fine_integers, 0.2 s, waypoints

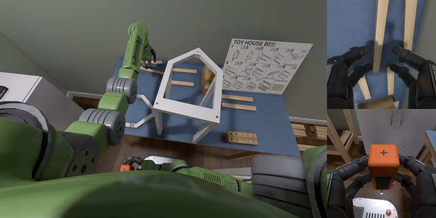R 80 173 72, -8 89 -45, 99 10 3, 34, tips 19 -22 144, 18 28 147, -18 27 146, -18 -23 143. L 717 170 97, 22 -13 -97, 97 -9 24, 33, tips 19 25 146, 18 -25 147, -18 -24 147, -18 24 147. Base. Camera 94 8 732, 43 6 -90, 13 -99 0
8043,17296,7170,-14449,-16293,-9167,3444,1867,-2208,14368,1842,2836,14693,-1842,2701,14611,-1842,-2346,14319,71683,17022,9693,21458,19385,1189,3322,1864,2466,14642,1842,-2456,14695,-1842,-2411,14660,-1842,2428,14682,0,0,0

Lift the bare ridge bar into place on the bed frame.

8060,17265,7235,-14454,-16289,-9172,1936,1850,1373,12388,1742,-2780,11084,-1942,-2719,11109,-1942,2743,10431,71443,16989,7855,22763,19104,1968,3393,1865,2488,14641,1842,-2453,14688,-1842,-2383,14644,-1842,2433,14660,4,10,1
